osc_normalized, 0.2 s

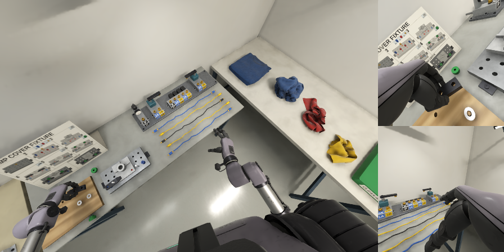R 342 -197 1090, 57 32 -75, 75 -57 33, 96, tips 15 -12 123, 26 105 124, 5 106 125, -16 106 122, -40 102 103. L 332 631 955, 0 0 -100, -100 -5 0, 22, tips 15 -27 124, 22 -64 125, 5 -64 125, -12 -43 56, -28 -40 51. Base. Camera 213 -17 1765, 35 -11 -93, -30 -95 0

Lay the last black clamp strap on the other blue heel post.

[0.000, 0.000, 0.000, 0.000, 0.000, 0.000, -1.00, 0.000, 0.000, 0.000, 0.000, 0.000, 0.000, 0.000, 0.000, 0.000, 0.000, 0.000, 0.000, 0.000, 0.000, 0.000, 0.017, -0.152, 0.007, -0.001, 0.000, 0.028, 0.84, 0.000, 0.000, 0.000, 0.000, 0.000, 0.000, 0.000, 0.000, 0.000, 0.000, 0.000, 0.000, 0.000, 0.000, 0.000, 0.000, 0.000, 0.000]
